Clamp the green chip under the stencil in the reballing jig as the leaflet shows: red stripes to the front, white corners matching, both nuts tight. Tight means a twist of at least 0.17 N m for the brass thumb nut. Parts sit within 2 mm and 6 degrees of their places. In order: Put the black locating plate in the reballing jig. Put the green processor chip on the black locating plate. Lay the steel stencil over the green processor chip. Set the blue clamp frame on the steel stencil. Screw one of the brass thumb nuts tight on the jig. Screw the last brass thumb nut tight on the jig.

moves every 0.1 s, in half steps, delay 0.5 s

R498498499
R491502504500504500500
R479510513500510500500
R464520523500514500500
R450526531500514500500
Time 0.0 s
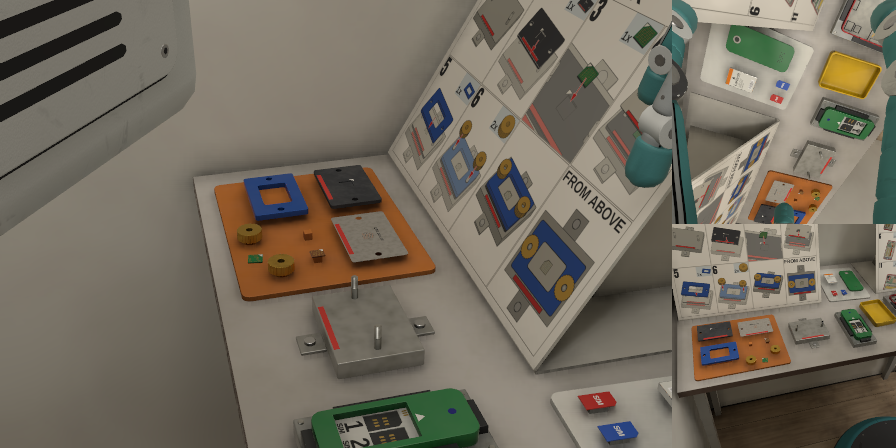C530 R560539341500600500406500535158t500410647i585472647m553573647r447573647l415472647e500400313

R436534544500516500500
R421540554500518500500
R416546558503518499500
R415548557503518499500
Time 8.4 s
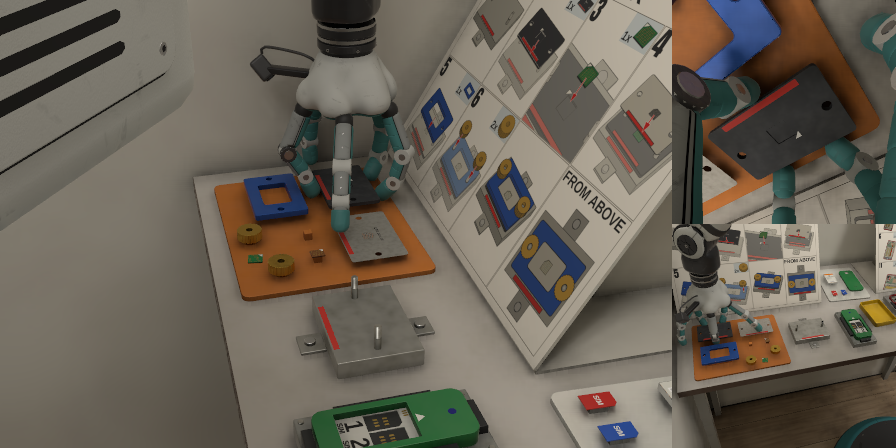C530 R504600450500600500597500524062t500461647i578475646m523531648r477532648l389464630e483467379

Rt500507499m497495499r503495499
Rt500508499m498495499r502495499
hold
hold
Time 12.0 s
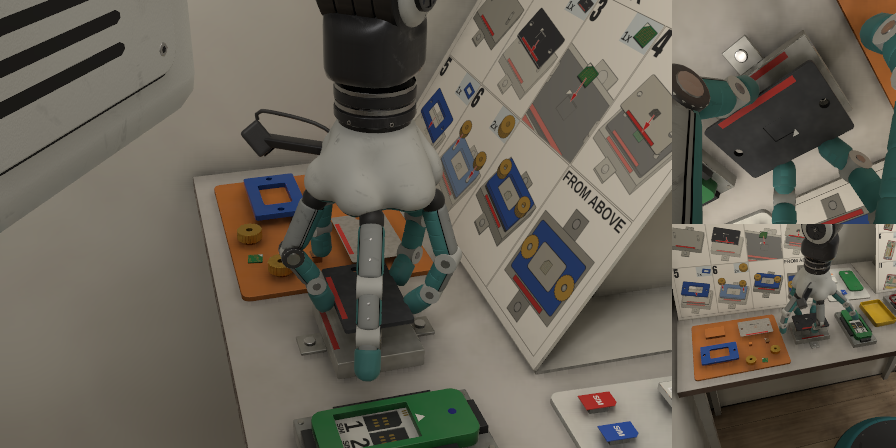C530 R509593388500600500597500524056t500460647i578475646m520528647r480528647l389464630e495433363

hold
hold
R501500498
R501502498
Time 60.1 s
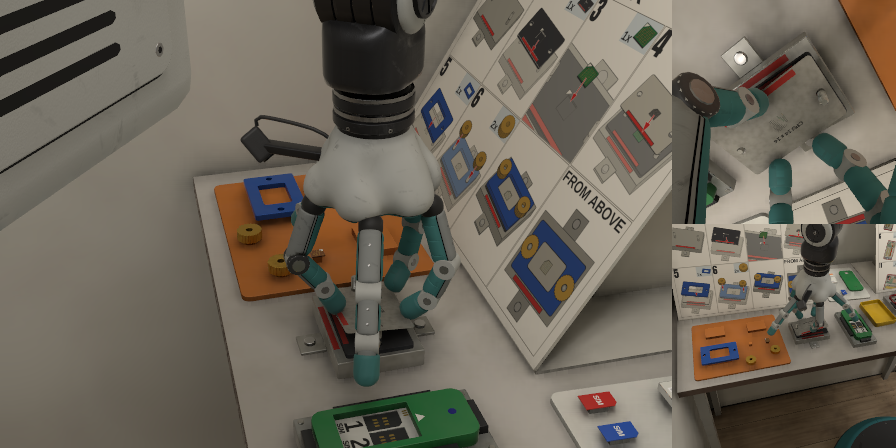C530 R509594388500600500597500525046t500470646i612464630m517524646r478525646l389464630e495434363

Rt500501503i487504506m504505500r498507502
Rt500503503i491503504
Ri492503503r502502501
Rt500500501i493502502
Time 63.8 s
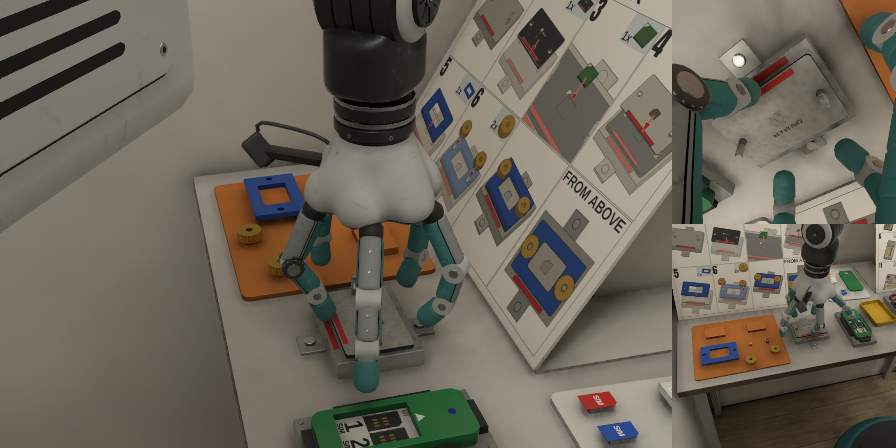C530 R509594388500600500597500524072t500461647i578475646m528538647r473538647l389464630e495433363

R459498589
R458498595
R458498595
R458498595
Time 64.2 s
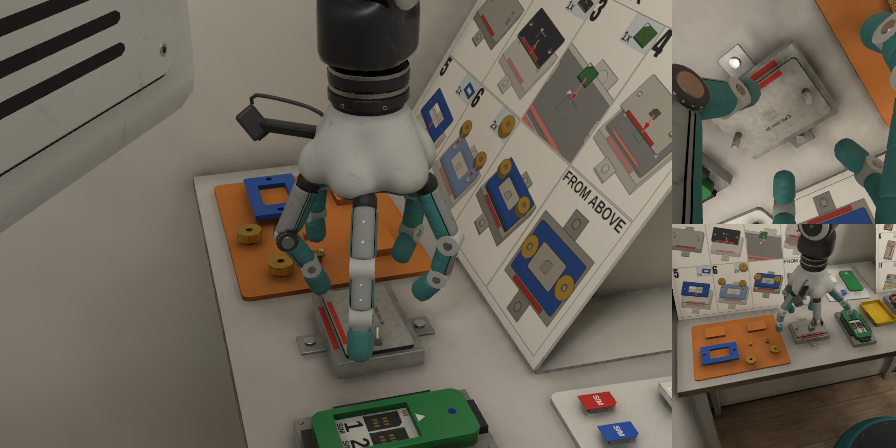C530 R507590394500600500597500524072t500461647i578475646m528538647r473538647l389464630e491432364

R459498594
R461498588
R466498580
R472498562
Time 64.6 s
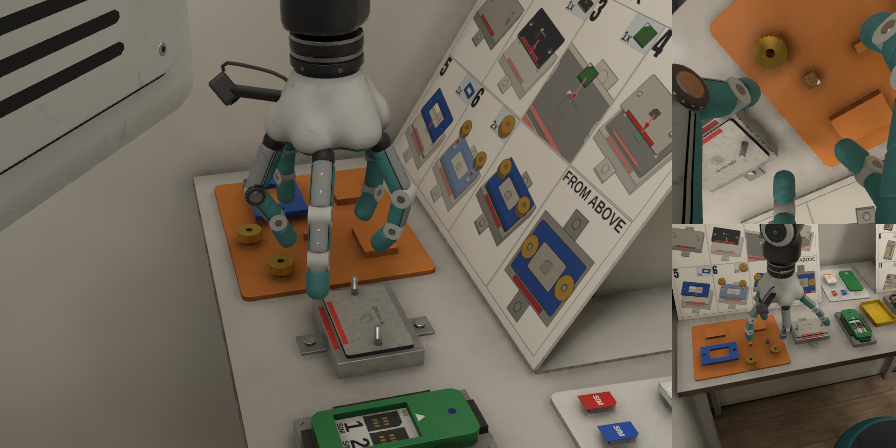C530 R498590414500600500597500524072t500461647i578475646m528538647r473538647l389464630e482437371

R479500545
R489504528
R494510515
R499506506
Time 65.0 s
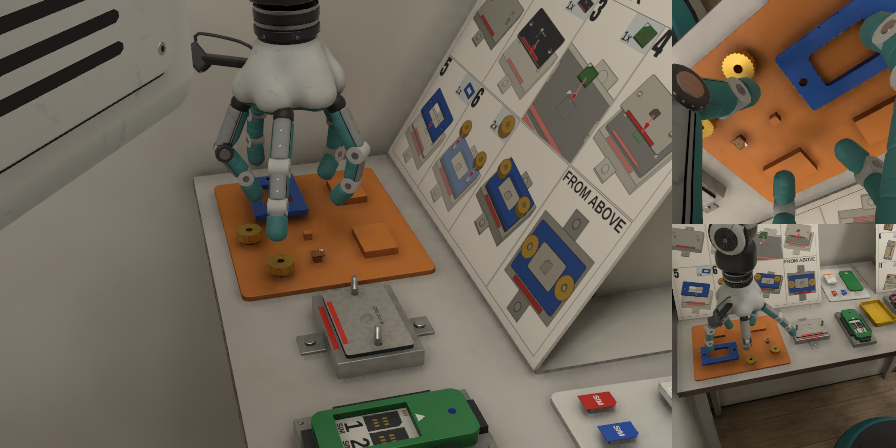C530 R490590432500600500597500524072t500461647i578475646m528538647r473538647l389464630e477444375

hold
hold
hold
R501512498500498500500
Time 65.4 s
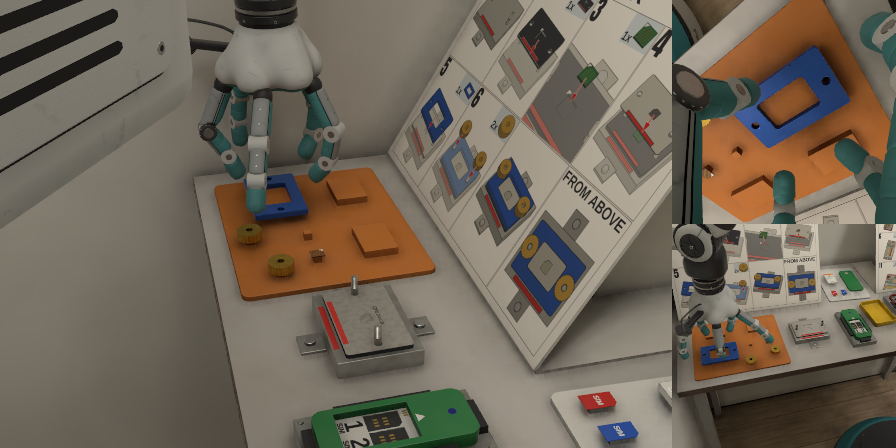C530 R485591444500600500597500524072t500461647i578475646m528538647r473538647l389464630e473451379

R502524497
R502528497
R502524497
R502518497
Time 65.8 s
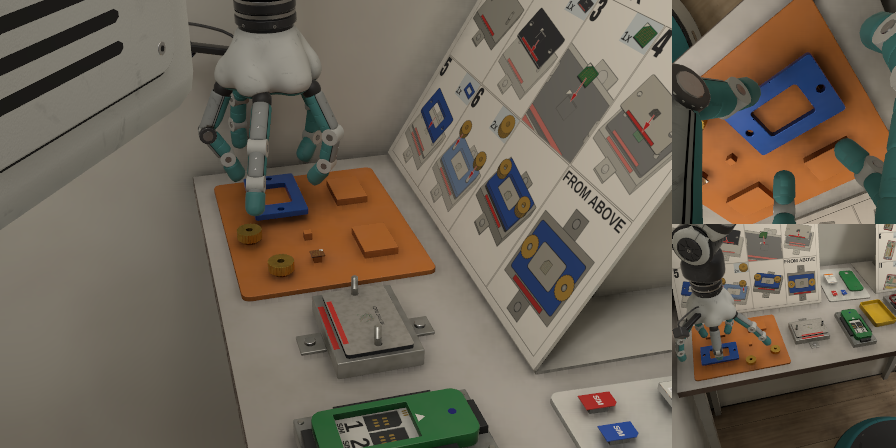C530 R485592444500600500597500524072t500461647i578475646m528538647r473538647l389464630e473452379

R501512498
R501506498
hold
hold
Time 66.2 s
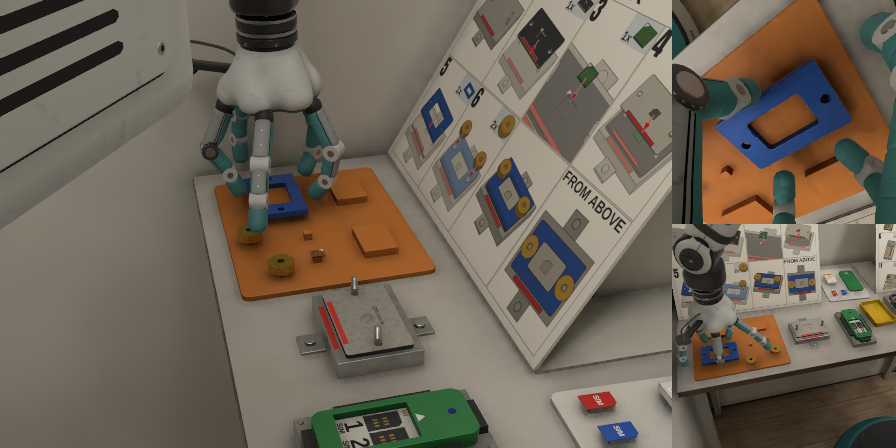C530 R485598444500600500597500525072t500461647i578475646m528538647r473538647l389464630e473456380

Rm498497500r502497500
Rm498498501r502497501
Rm498498501
Rm498497501r502497500
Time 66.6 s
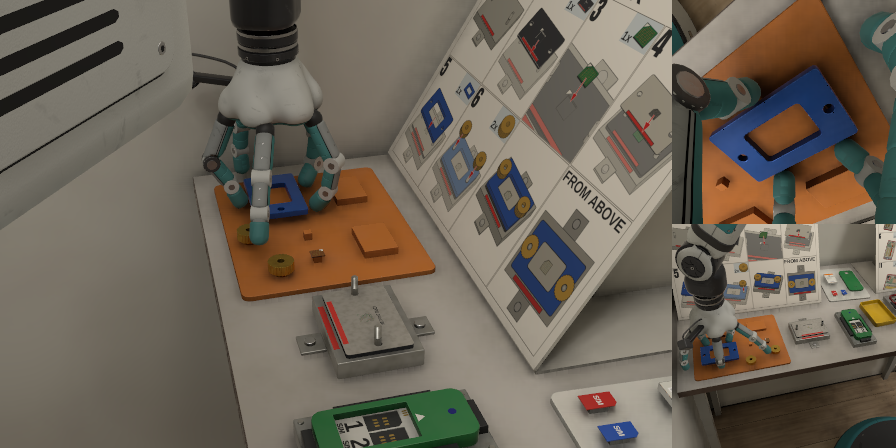C530 R485600444500600500597500525072t500461647i578475646m528538647r473538647l389464630e473458380

Rm498497500r503496500
Rm497496500r503496500
Rm497496500r503496500
Rm497496499r503496499
Rm497496499r503495499
Rm497495499r503495498
Rr503495499
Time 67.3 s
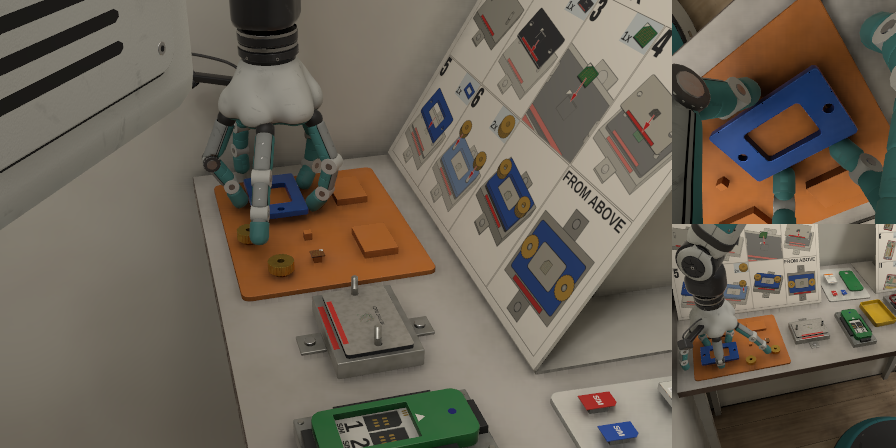C530 R485600444500600500597500525065t500461647i578475646m525534647r476533648l389464630e473458380

Rt500502500m498496500r502494499
Rt500504499m498496499
Rt500505499m498495500r502495499
Rt500507498m498495499r503495498
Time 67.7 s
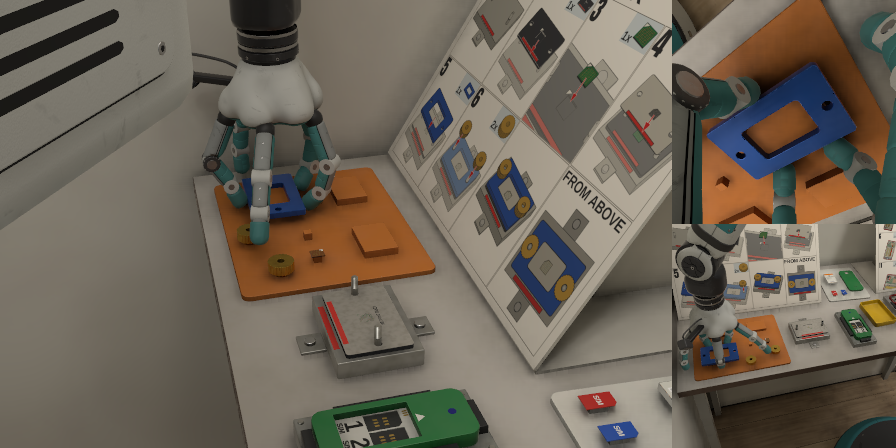C530 R485600444500600500597500525060t500460647i578475646m522531647r479530647l389464630e473458380

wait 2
R499492497
R499484497
R501476498
R503472495
R507464488
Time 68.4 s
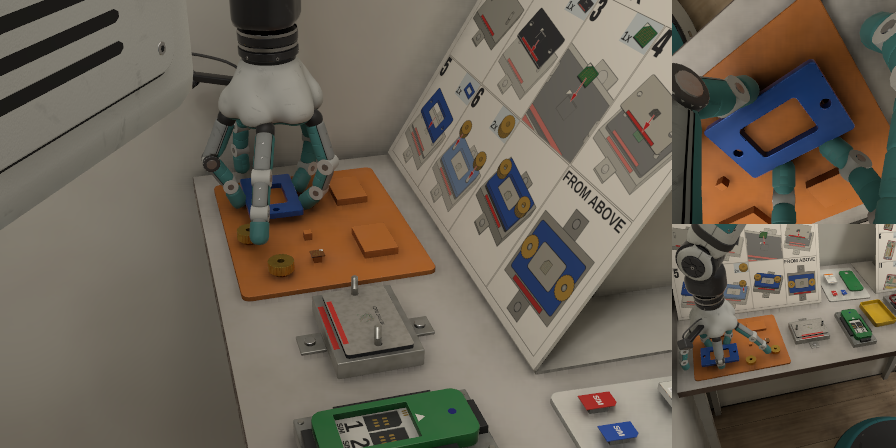C530 R485600444500600500597500525057t500460647i578475646m520528648r480528647l389464630e474458380

R511458476
R522470448
R536486419
R542494405
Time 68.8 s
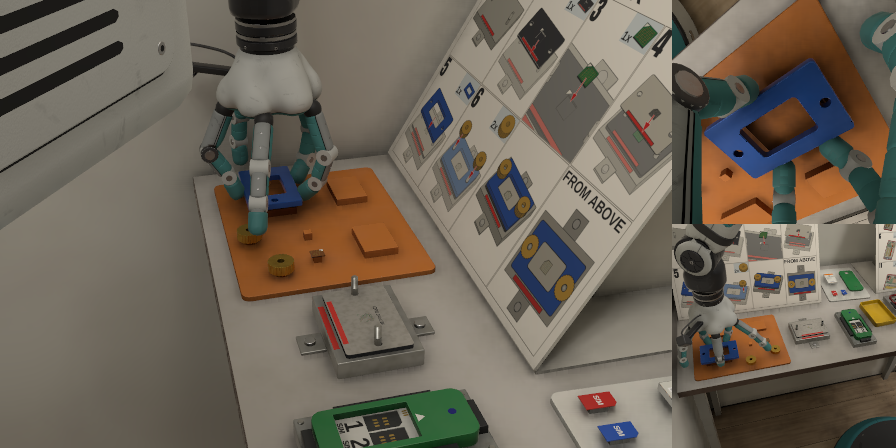C530 R485596444500600500597500525057t500460647i578475646m521528648r480528647l389464630e473454379

R544496401
R544498398
R544498398
R544498398
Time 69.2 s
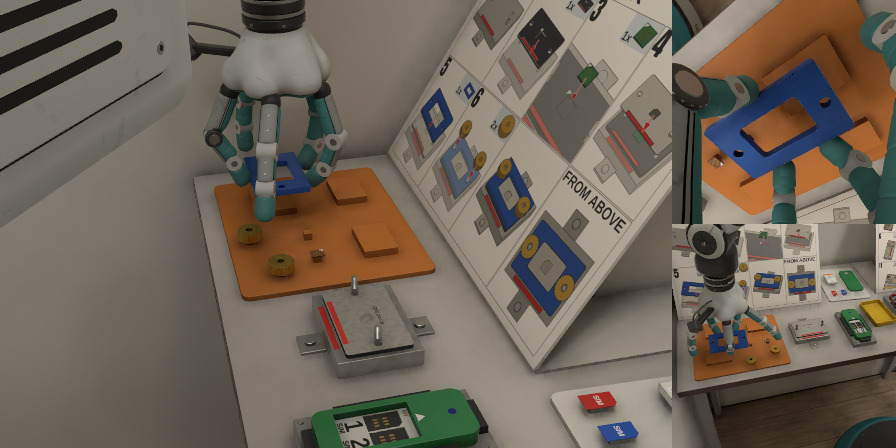C530 R489590434500600500597500525057t500460647i578475646m521528648r480528647l389464630e476444375

R543498400
R537498415
R529500432
R522502448498502499500
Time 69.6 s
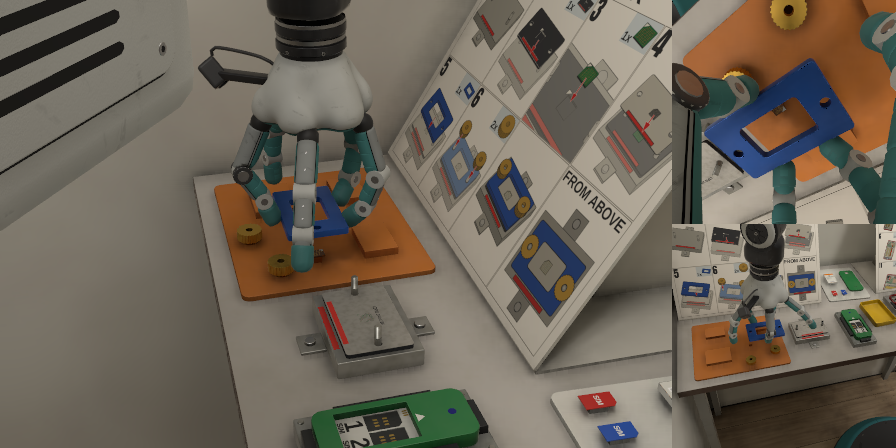C530 R499590412500600501597500525057t500460647i578475646m521528648r480528647l389464630e484435369

R516504463
R510508478
R503512490
R500508496
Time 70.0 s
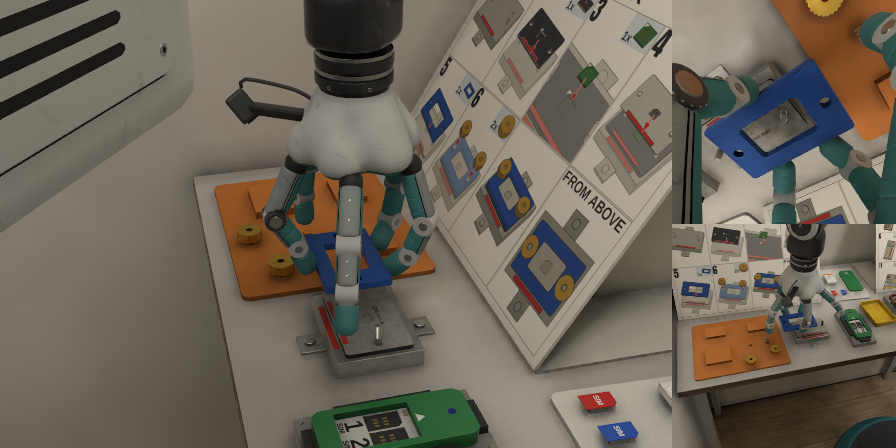C530 R507590393500600501597500525057t500460647i578475646m521528648r480528647l389464630e492431363

hold
hold
R501498498
R501500498500498500500
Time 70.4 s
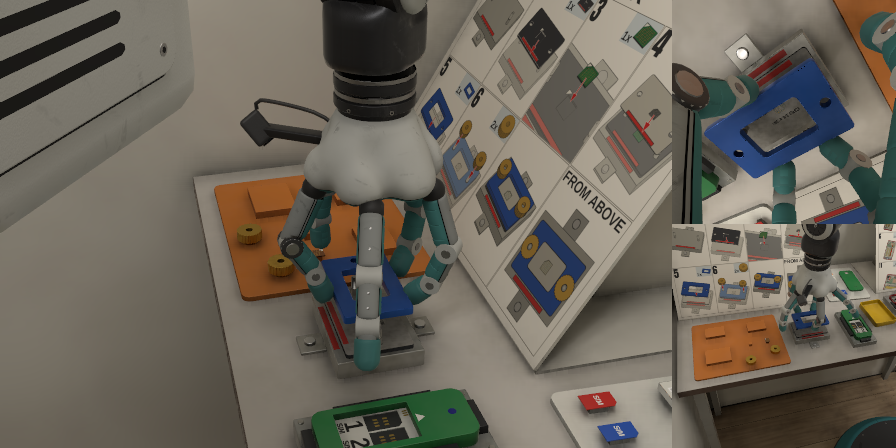C530 R509591388500600500597500524057t500460647i578475646m521528648r480528647l389464630e495431362

R501504498
R501506498
R501508498
R501510498502500501500
R501510498
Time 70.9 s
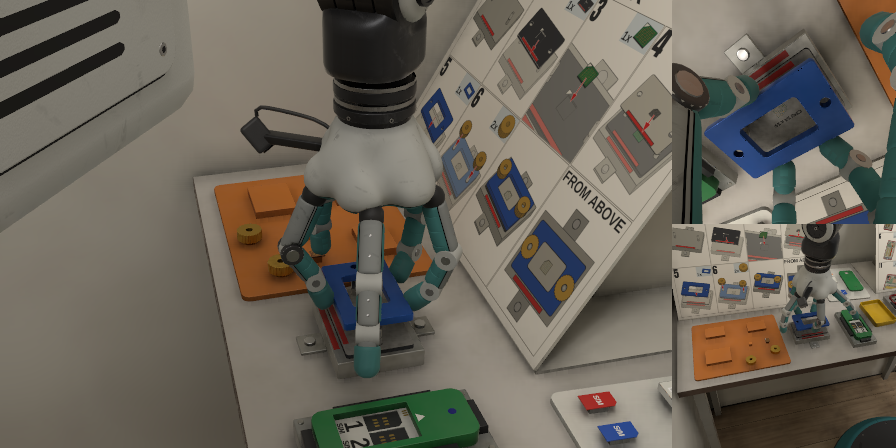C530 R509592388500600500597500525057t500460647i578475646m521528648r480528647l389464630e495432362

R501506498
R499502497
R499500497
hold
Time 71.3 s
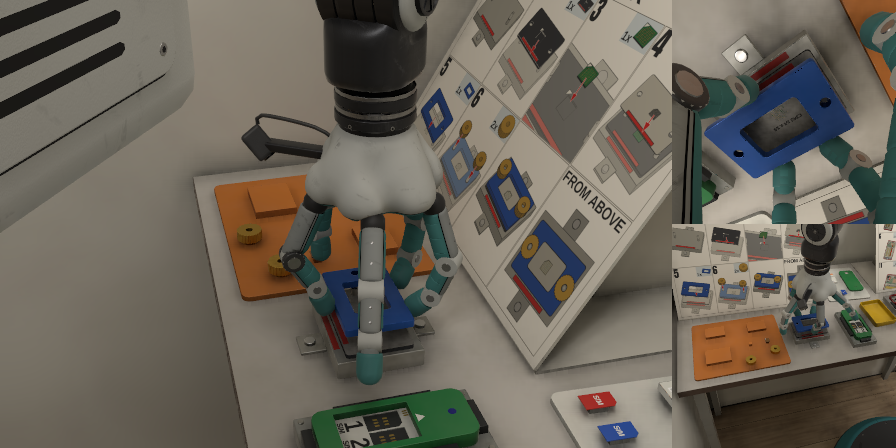C530 R509594388500600500597500525057t500460647i578475646m521528648r480528647l389464630e496434363

hold
R501500498
R501502498
hold
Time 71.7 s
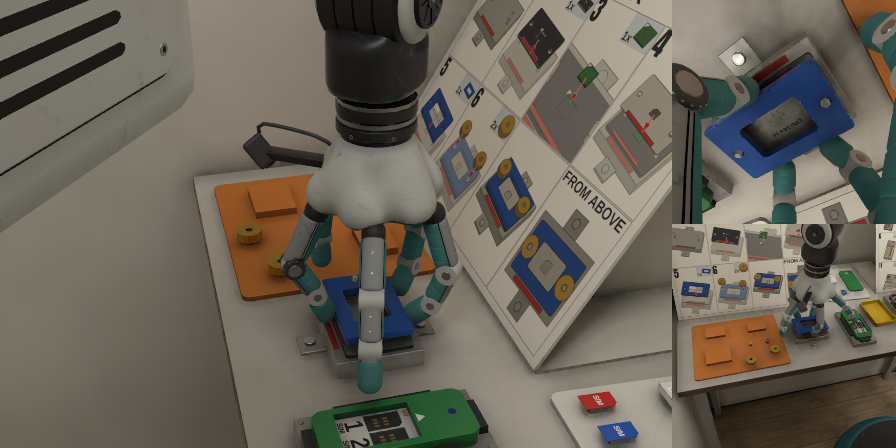C530 R509596388500600500597500525057t500460647i578475646m521528648r480528647l389464630e496435364

R499500497
hold
R501500498
hold
R500498500
R498498499t500503499m498497498r501498499
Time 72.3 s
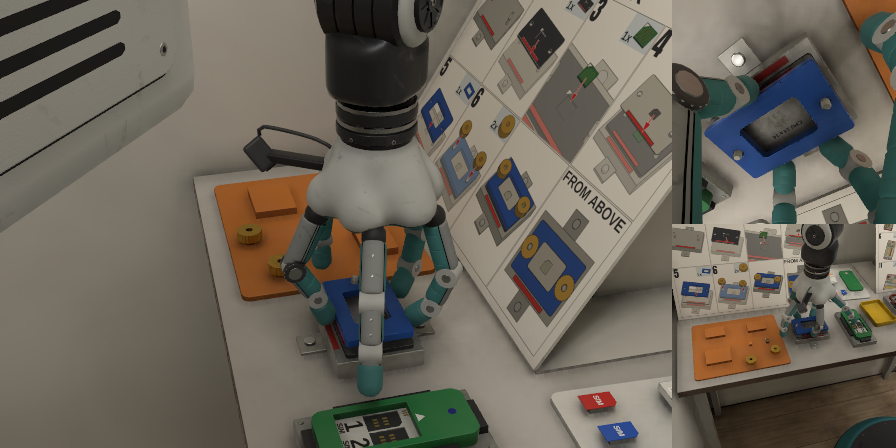C530 R509596388500600500597500525057t500460647i578475646m521528648r480528647l389464630e496435364

Rt500504499m497497499r501497500
R499500497t500505498m497496498r502496499
R502500497t500507498m496494498
Rt500509498m497494498r502495499
Rt500510498m498493498r502494499
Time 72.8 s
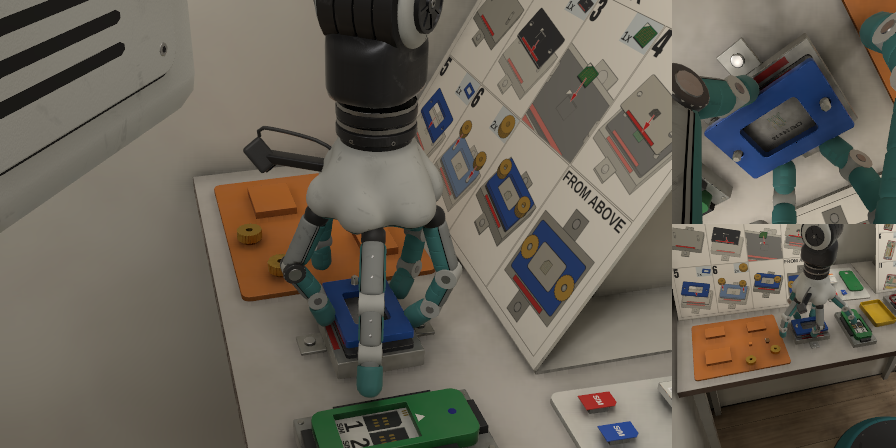C530 R509596388500600500597500525057t500460647i578475646m520528647r480528647l389464630e496436364

hold
hold
R501500498t500501499m500498499r501498498
R501504498t500502499m500497499r500499499
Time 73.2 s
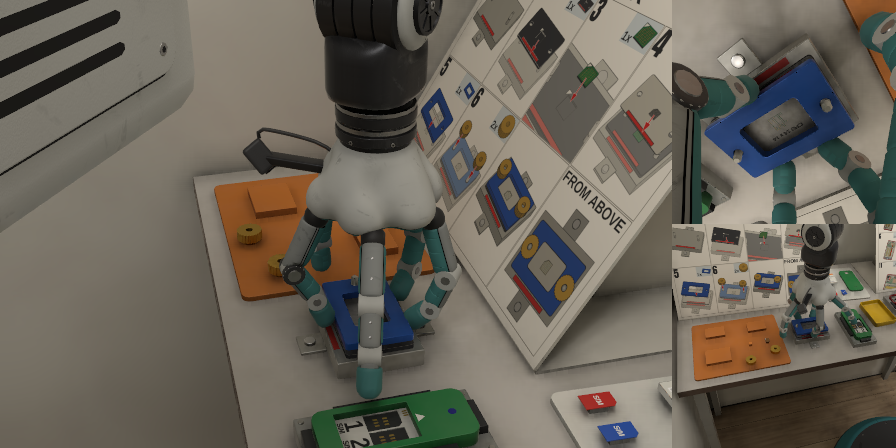C530 R509597388500600500597500525056t500460647i578475646m519528647r480528647l389464630e496436364

Rt500504498m499495499r500498499
Rt500507497m499494498r501497498
Rt500509497r501496498
Rt500510497m498493498r502495498
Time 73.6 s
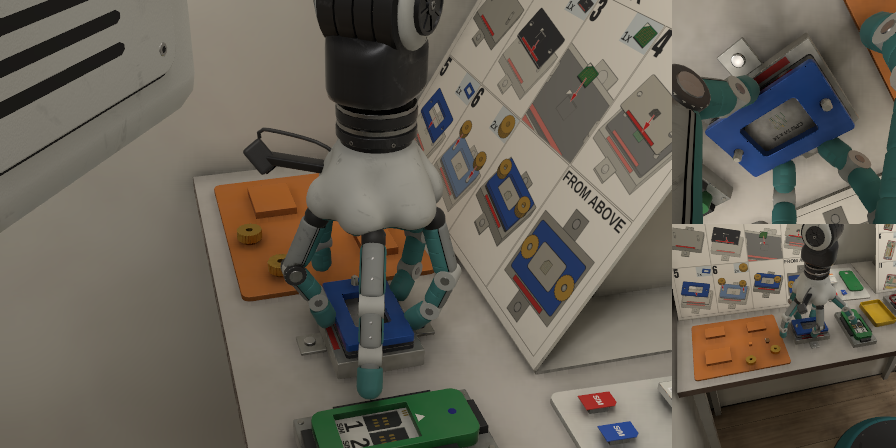C530 R509597388500600500597500525056t500460647i578475646m519528647r480528648l389464630e496436364

Rt500497498m503501499r497502499
Rt500496498
Rt500495499m503501499
Rt500491501m503503500r497504501
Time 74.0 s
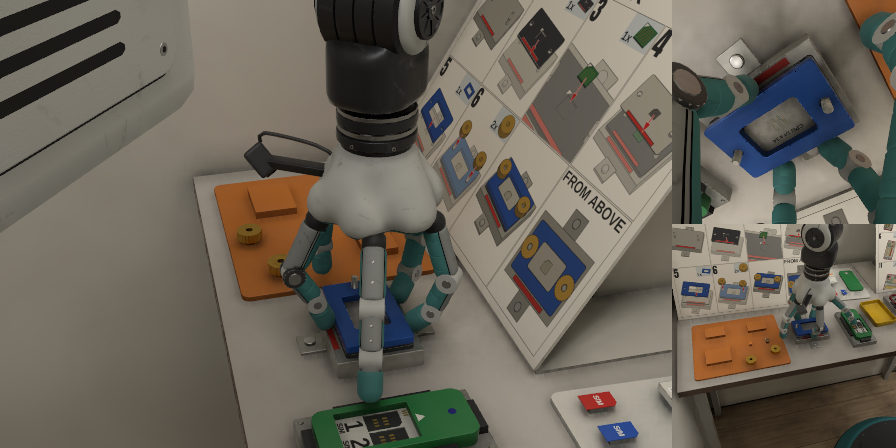C530 R509597388500600500597500525056t500459646i578475646m520527647r480528646l389464630e497436364

Rt500494502m502505501r497505501
Rt500497501m502505501r497505501
Rt500501501m502505501r497505501
Rm502504500
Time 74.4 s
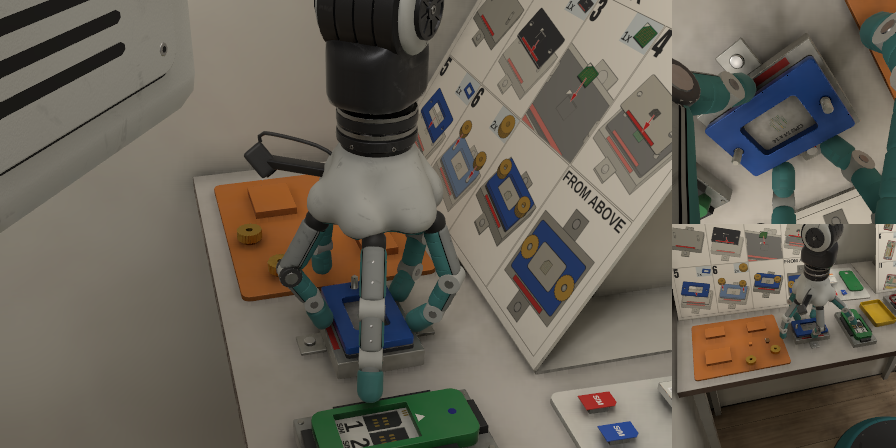C530 R509597388500600500597500525062t500456645i578475646m522528646r478529645l389464630e497436364

Rr499502500
hold
hold
R498490499t500504500i496501500m498497500r502497500l529509517
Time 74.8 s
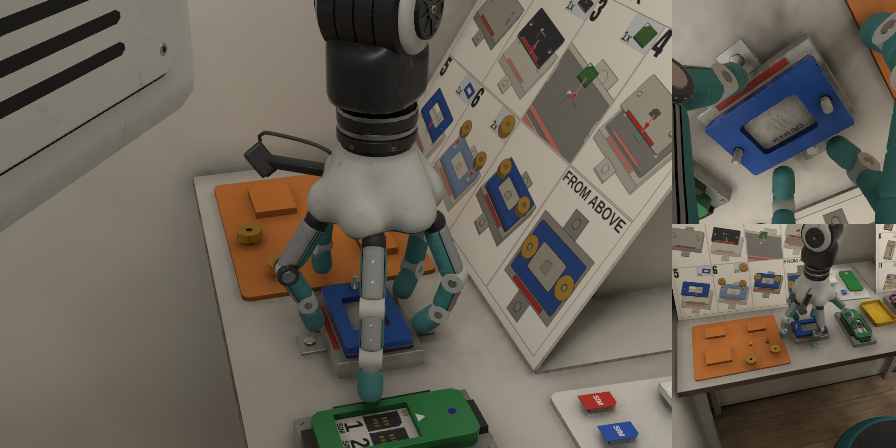C530 R509597388500600500597500525073t500450646i578475646m525533647r475534647l389464630e497436364

R498478499t500507500i492502500m496494500r504494500l532510517
R499466497500494500500t500510500i490503500m494491500r506491500l530510513
R496460502500482500500t500511500i490504500m493490500r507491500l519506504
R479464520500454500500t500511500i490504500m493490500r507490500l513504501
R460472542500426500500t500511500i489504500m497496500r503496500l511504500
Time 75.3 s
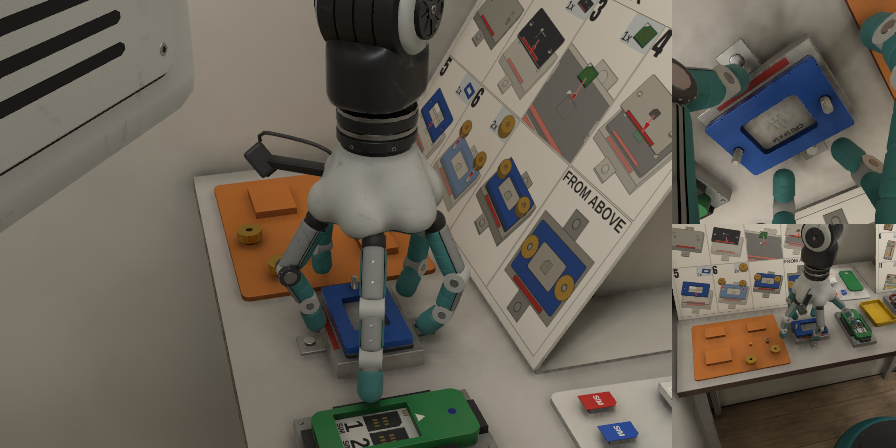C530 R509597388500600500597500525076t500451647i578475646m526536647r474536647l389464630e497436364

R446484555500408500500t500506500i489503500m497496500r503496500l511504500
R441494561500398500500t500505500i489503500l511504500
R442500557500394500500i489503500r502498500l511503500
R450500552500396500500i489504500l511503500
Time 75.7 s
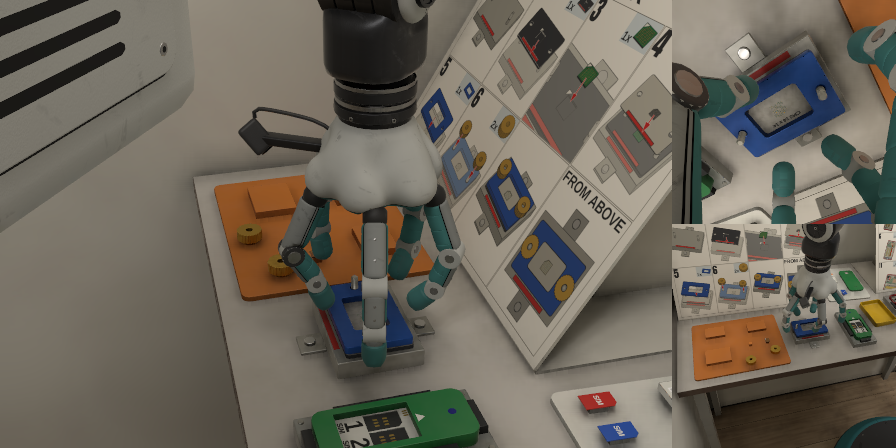C530 R508590389500600500593500536053t500463647i567478646m519527647r480527647l425476647e493430362

R461502540500402500500i489504500l511503500
R473504528501414503500i489504500l511504500
R485510514501442503500i489504500l511504500
R494514506500468500500i489503500l511504500
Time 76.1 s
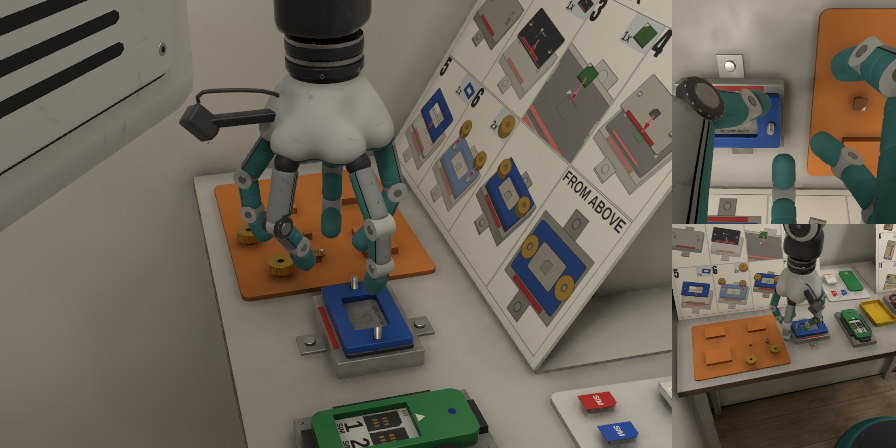C530 R496588402500600500547500588039t500472647i554482646m516522647r484522647l438480647e483430367

R500510500500486500500i489503500l511504500
Ri489503500l511504500
R502498497i496502500l511504500
Ri495502500l512503500
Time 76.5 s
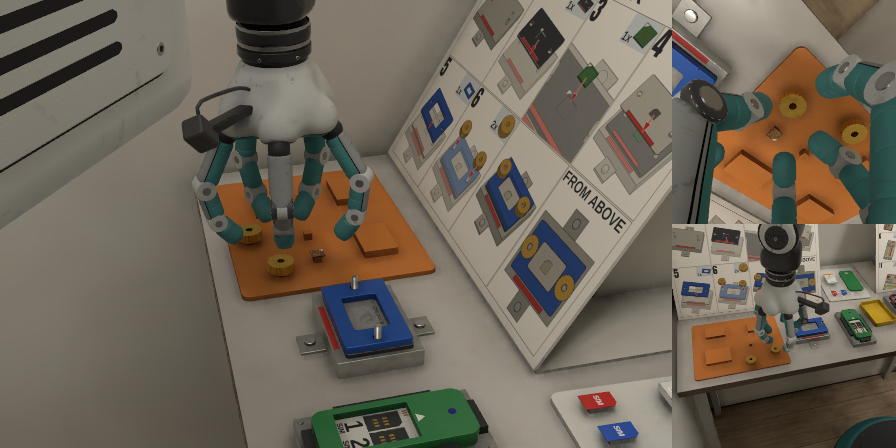C530 R489589410500600500480500598037t500474647i541487646m516521647r485522647l451484647e478433370

Rt500503499i498501499m498498499r502497499l502500499
Rt500506497i493502497m495494496r505493496l504501497
R501506498t500499500i499500500m500501500r499500500l504501500
R501520498t500498501m502502501r498502501
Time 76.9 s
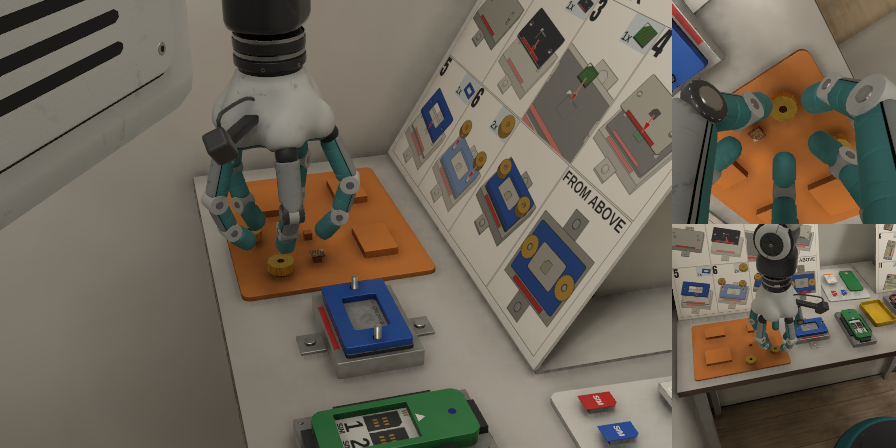C530 R488591411500600499471500596037t500473647i528491647m516521647r485522647l464489647e478435371

R501530498
R501532498
R502526497
R502518497
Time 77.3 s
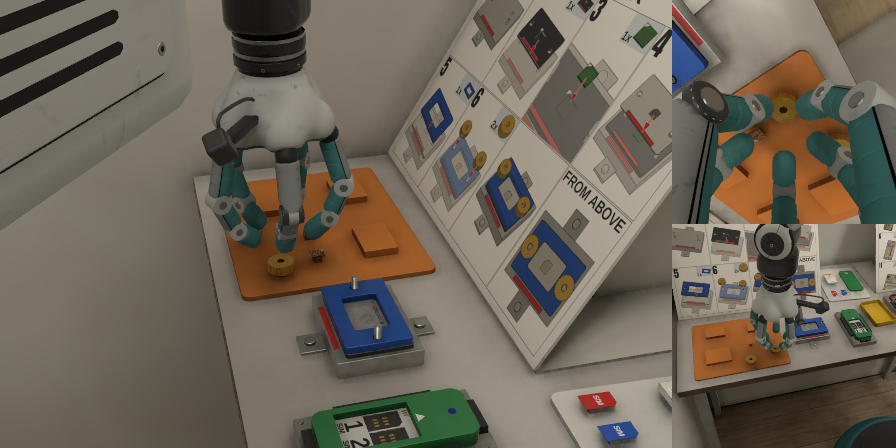C530 R488591410500600500471500596028t500477645i523492645m513518645r487518645l472491645e478435371

R501510498
R501504498
hold
hold
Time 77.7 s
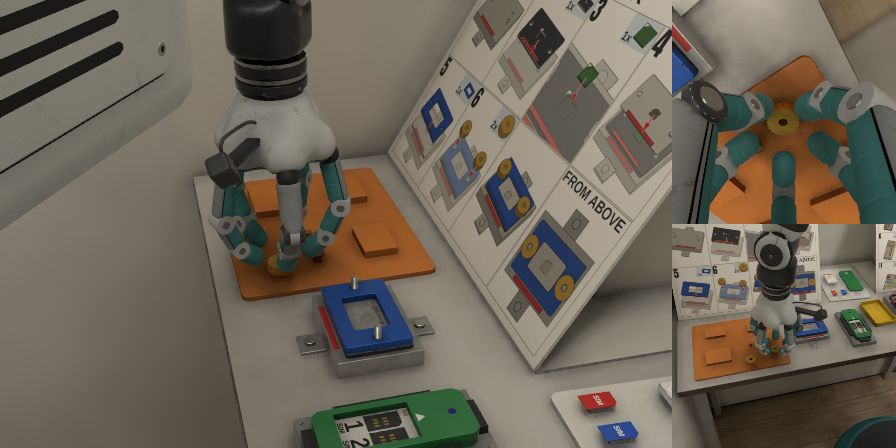C530 R488597411500600499471500596035t500474647i525492646m515521646r485521646l475492647e479441373

Rt500502500i499500500m499499500r501499500l502501500
Rt500505500i496501500m497496500r503496500l505502500
Rt500505500
Rt500505500i496502500m497496500r503496500l505502500
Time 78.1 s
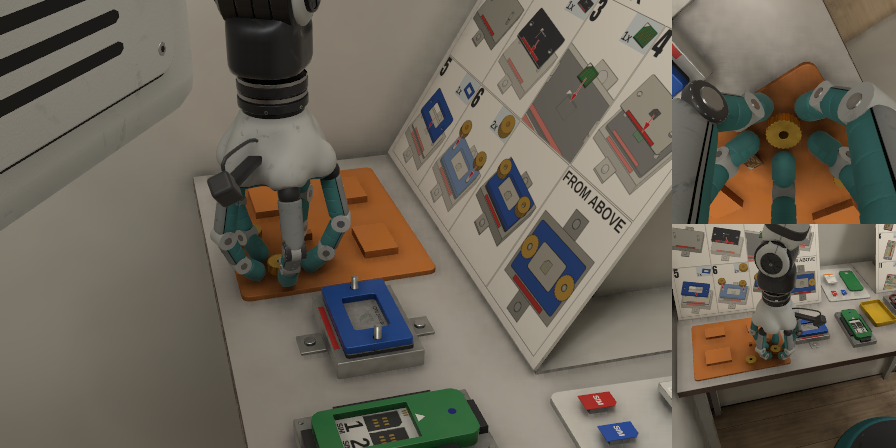C530 R488600411500600500471500596035t500474647i525492646m515521646r485521646l475492647e479442374

Rt500505500i496502500m497496500r503496500l505502500
Rt500505500i496502500m497496500r503496500l505502500
Rt500501500i495501500m497496500r503496500l505502500
Rt500502499i499500500m499499499r501499499l502501499
Rt500507496i493502496m495493495r505493495l508503495
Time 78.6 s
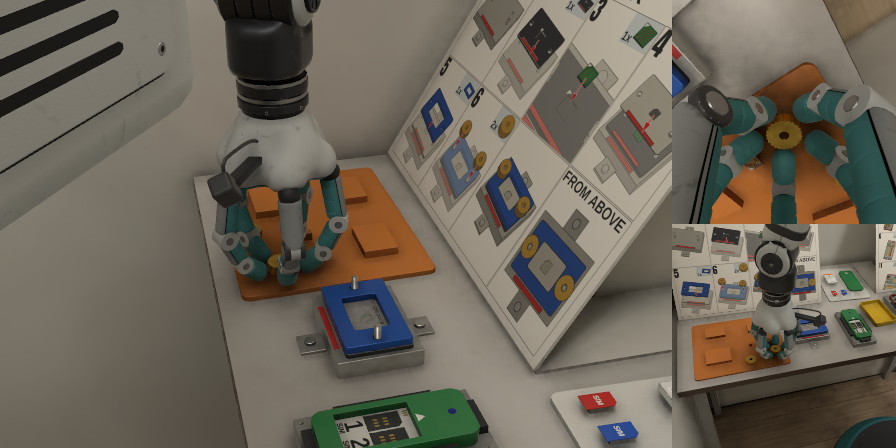C530 R488600410500600500471500596027t500479647i522493646m513518647r487517647l479493647e479442374

Rt500512494i487505492m491488491r509488491l515505491
Rt500515492i482506489m488484489r511484489l519506488
Ri483506490l518506489
Rt500513493
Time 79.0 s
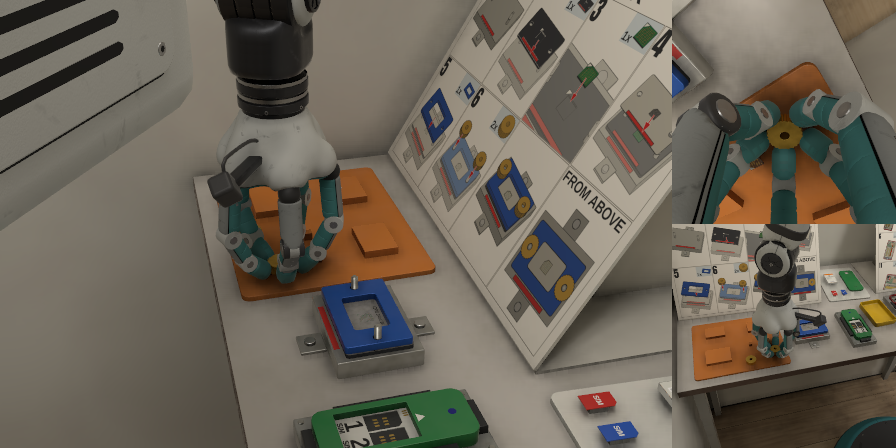C530 R488599410500600500471500596022t500482648i519494647m511515648r489515648l482494648e479442374

hold
hold
R501492498
R501484498
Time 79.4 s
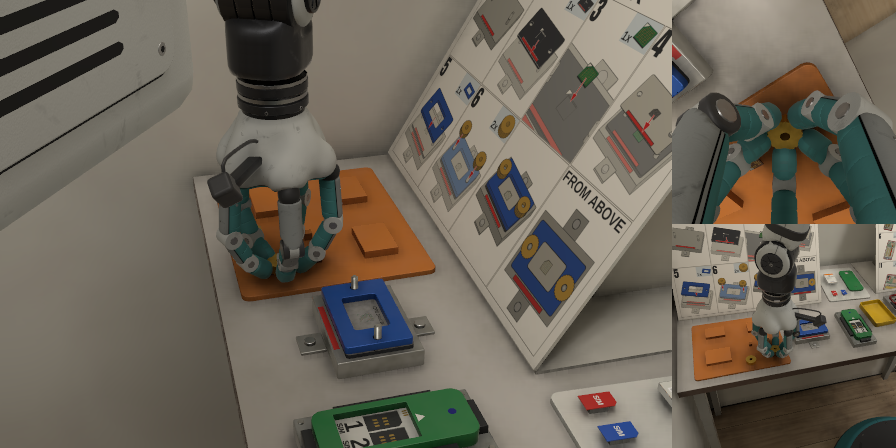C530 R488600411500600500471500596019t500483646i517494646m510515646r490514646l484494646e479442374

R501476498
R500470496501496498500
R503460495501478498500
R508454491500456500500
R525462464499434502500i484506491m490484490l517507490
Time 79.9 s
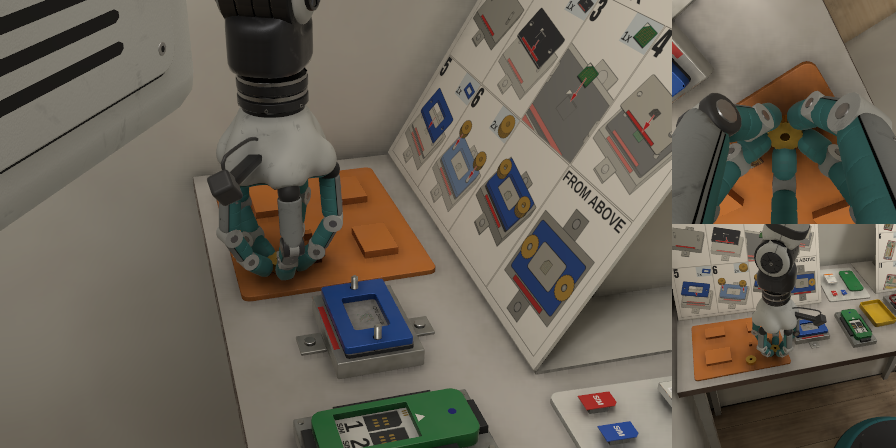C530 R488598411500600500471500596019t500483646i517494646m510515646r490514646l484494646e479441373

R543478437499422502500
R551490426500418500500
R549496426500416500500
R546498432500416500500
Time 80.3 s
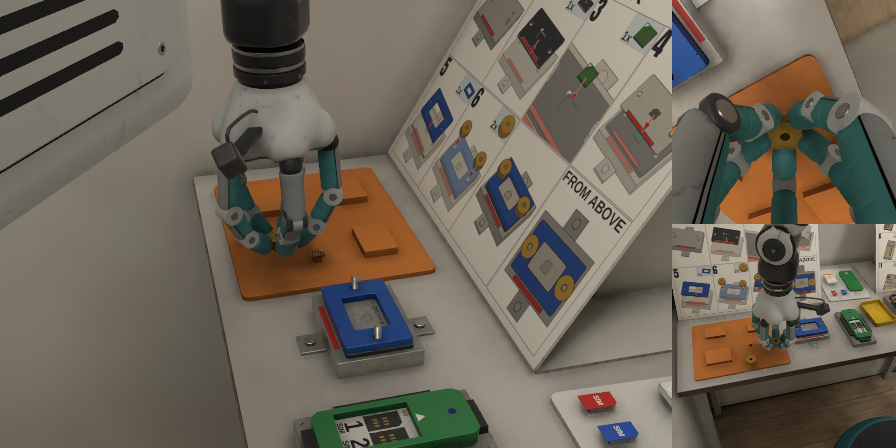C530 R489590410500600500455500589019t500483646i517494646m510515646r490514646l484494646e478434370

R544498435500416500500
R540498442500416500500
R532500451501414498500
R524502461501412498500
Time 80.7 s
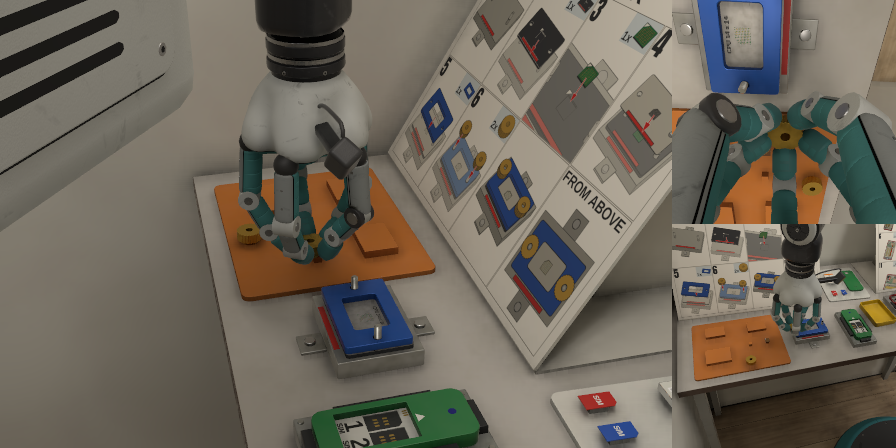C530 R499587395500600500412500547019t500483646i517494646m511515646r490515646l484495646e486428364

R517506473500412500500i484507490m490483489r509484489l516507490
R510510483498420499500
R505512491498440499500
R502508497500460500500
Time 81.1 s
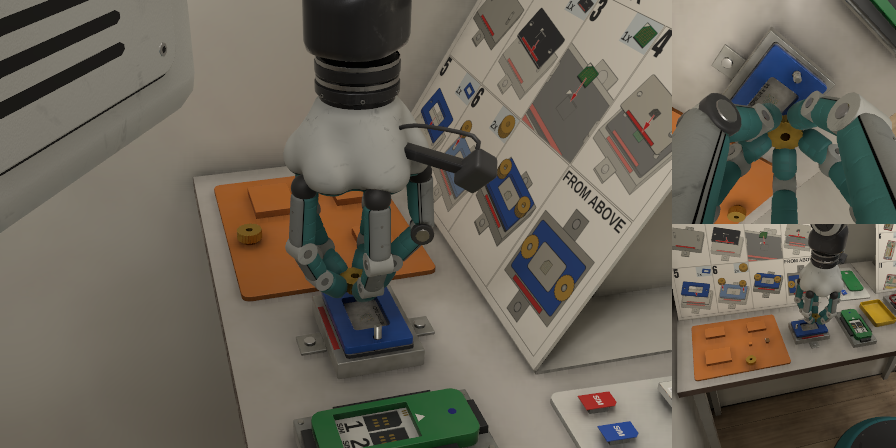C530 R507588383500600500401500485019t500483646i517494646m511515646r490515646l484495646e494427359

R501504498
R499500497500496500500
hold
hold
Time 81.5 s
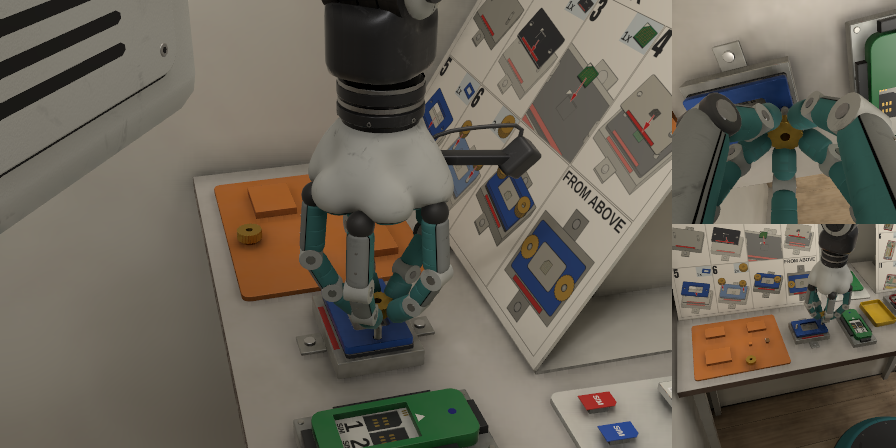C530 R510590379500600500425500433019t500483646i517494646m511515646r490514646l484495646e497428358

R501500498
R501502498
R500504500
R500506500503498499500
